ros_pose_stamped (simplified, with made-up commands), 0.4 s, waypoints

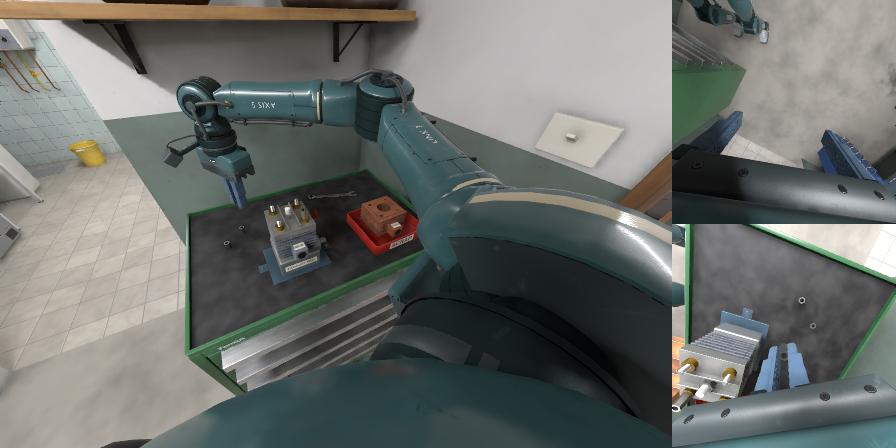R 546 -208 157, 1 0 -100, 98 20 1, 12. L 351 416 274, 0 0 -100, 0 100 0, 110. Base. Head -46 42. Camera 88 -60 463, 52 -53 -67, -72 -70 0
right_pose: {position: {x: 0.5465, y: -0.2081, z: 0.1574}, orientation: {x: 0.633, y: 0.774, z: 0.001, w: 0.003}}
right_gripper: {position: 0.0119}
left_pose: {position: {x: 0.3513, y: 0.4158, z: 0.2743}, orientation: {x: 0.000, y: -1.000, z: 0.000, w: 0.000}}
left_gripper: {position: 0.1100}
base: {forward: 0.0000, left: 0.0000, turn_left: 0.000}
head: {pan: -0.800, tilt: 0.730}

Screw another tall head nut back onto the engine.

right_pose: {position: {x: 0.4907, y: -0.2335, z: 0.2086}, orientation: {x: 0.278, y: 0.961, z: 0.000, w: 0.000}}
right_gripper: {position: 0.0000}
left_pose: {position: {x: 0.3512, y: 0.4156, z: 0.2746}, orientation: {x: 0.000, y: -1.000, z: 0.000, w: 0.000}}
base: {forward: -0.0002, left: -0.0001, turn_left: 0.000}
head: {pan: -0.798, tilt: 0.730}
